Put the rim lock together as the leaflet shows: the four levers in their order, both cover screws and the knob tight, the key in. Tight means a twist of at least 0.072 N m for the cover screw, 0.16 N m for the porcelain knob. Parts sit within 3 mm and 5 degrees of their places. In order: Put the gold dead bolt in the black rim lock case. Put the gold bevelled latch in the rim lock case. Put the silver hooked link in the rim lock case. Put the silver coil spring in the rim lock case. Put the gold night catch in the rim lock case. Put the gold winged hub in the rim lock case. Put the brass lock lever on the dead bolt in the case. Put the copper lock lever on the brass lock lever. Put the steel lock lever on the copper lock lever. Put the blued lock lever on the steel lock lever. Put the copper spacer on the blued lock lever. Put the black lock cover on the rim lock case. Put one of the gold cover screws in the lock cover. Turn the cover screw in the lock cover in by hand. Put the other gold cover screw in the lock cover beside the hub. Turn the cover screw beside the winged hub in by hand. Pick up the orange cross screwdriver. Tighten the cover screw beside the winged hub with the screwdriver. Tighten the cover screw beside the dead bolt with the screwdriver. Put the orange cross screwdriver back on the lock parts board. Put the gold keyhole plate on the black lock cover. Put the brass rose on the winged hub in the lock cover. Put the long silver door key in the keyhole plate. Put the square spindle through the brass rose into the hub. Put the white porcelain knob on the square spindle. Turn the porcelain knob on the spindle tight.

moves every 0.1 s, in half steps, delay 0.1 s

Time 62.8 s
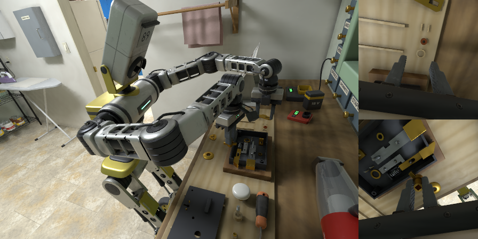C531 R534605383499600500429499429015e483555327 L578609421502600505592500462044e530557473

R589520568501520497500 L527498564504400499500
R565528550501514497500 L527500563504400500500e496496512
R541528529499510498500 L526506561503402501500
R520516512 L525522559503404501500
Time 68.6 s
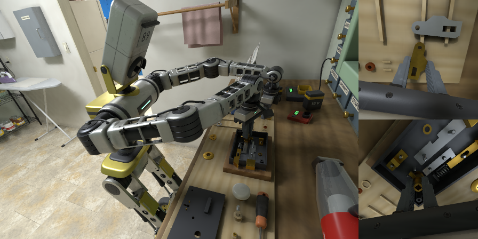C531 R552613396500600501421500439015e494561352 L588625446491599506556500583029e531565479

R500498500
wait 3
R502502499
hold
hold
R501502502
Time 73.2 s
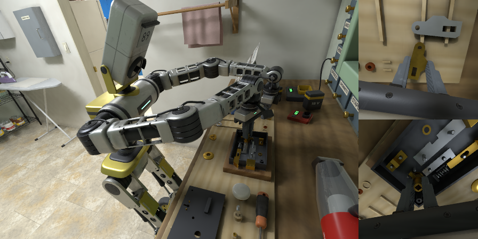C531 R552613396500600501420501440015e494561352 L588625446491599506556500583029e531565479

hold
hold
hold
R500500500500500500514
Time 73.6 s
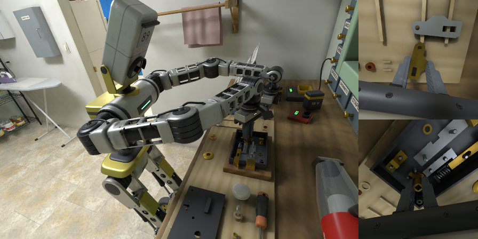C531 R552614396500600501420501440015e494562352 L588625446491599506556500583029e531565479

R500500500500500500506
hold
hold
R500498500 L500498500
R500482500 L498484494500502500500
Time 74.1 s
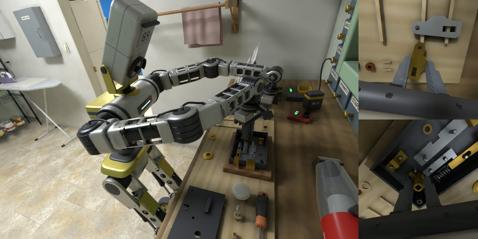C531 R552614396500600501420501440021e494562352 L588625446491599506556500583029e531565479

R499468496500502500500 L492462486500508500500
R489464487500506500500 L478436461499524498500
R478470472500512500500 L466420434497538499500
R461482444500524500500 L455432412497550499500
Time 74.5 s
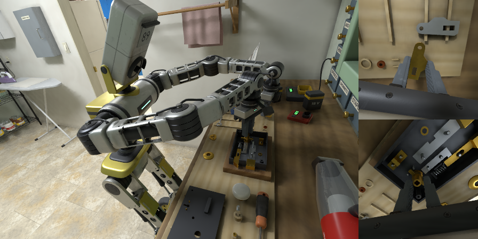C531 R551610395500600501420500440021e494559351 L587620444492599507560500580029e531561479

R446494422500534500505 L449458402497556497500
R435500410500540500500 L447480398497558497500
R431500407499542503500 L447494398496558500500
R431500405499542503500 L447500398496558500500
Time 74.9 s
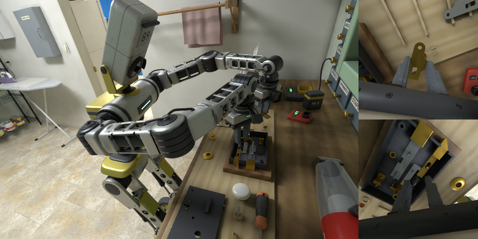C531 R542606382501600501409501458026e486557331 L577607425497600507586499551029e530555473

R431500405501542502500 L447502398496558500500
R431500405500544500500e421498419 L447500396494560500500
R431502405498544501500e416498428 L447500396494558500500
R431502405499542503500e409506432 L448500400494556500500
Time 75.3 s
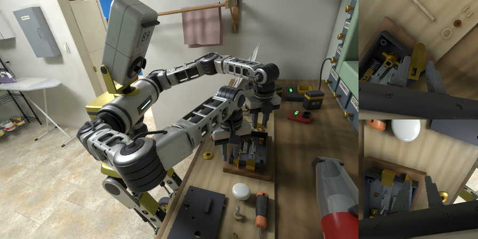C531 R525606359501600500400501493026e470556312 L564607399500600504600500503029e529556460

R431506405501542502500e406512440 L451502408496554501500
R433524406501542502500 L462508429496540501500
R438538413499538503500 L476514456498526501500
R452540437499528503500 L490510480
